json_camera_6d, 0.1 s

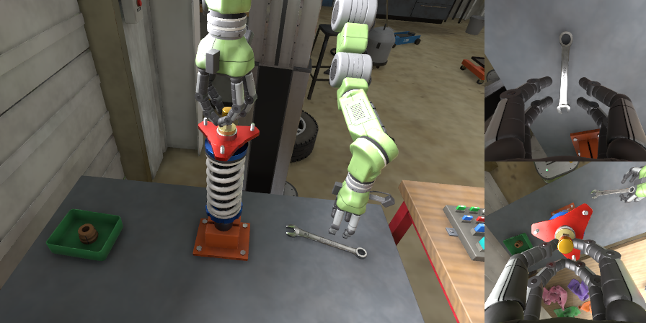R -35 -88 558, -7 75 65, 90 33 -28, 15, tips 18 -14 145, 18 16 146, -18 4 145, -18 -4 145. L 263 167 792, -6 76 65, -34 60 -73, 40, tips 18 28 146, 18 -28 146, -18 -28 146, -18 28 146. Base. Camera 726, 6 -75 -65
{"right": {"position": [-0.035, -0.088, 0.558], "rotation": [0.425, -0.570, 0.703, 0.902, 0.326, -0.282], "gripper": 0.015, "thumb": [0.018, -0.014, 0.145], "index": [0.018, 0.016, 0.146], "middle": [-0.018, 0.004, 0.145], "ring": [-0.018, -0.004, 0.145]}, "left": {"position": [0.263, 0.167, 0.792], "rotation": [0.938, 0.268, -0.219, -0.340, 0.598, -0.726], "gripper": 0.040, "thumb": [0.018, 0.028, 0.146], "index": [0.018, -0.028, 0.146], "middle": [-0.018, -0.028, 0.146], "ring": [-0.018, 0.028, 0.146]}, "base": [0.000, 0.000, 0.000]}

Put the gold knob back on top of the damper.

{"right": {"position": [-0.035, -0.084, 0.561], "rotation": [0.425, -0.570, 0.703, 0.903, 0.326, -0.282], "gripper": 0.000, "thumb": [0.018, 0.021, 0.122], "index": [0.018, -0.034, 0.107], "middle": [-0.018, -0.040, 0.103], "ring": [-0.018, 0.041, 0.103]}, "left": {"position": [0.263, 0.167, 0.792], "rotation": [0.938, 0.268, -0.218, -0.340, 0.598, -0.726], "gripper": 0.040, "thumb": [0.018, 0.028, 0.146], "index": [0.018, -0.028, 0.147], "middle": [-0.018, -0.029, 0.146], "ring": [-0.018, 0.028, 0.146]}, "base": [0.000, 0.000, 0.000]}
